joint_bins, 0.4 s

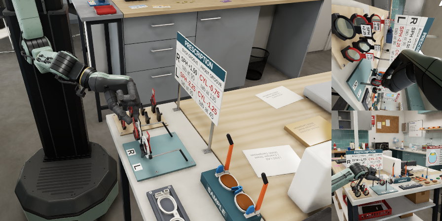R joints -26 5 104 44 -47 -105, 591 369 1011, 81 31 -50, -24 95 20, 0, tips 19 45 148, 22 66 150, 8 53 78, -13 51 69. Torso joints 732. Base. Camera 1283 338 1518, -81 15 -57, 17 99 3

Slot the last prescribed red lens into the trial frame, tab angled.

128 128 128 128 128 128 10 128 124 128 127 133 128 128 129 132 128 127 133 128 128 128 128
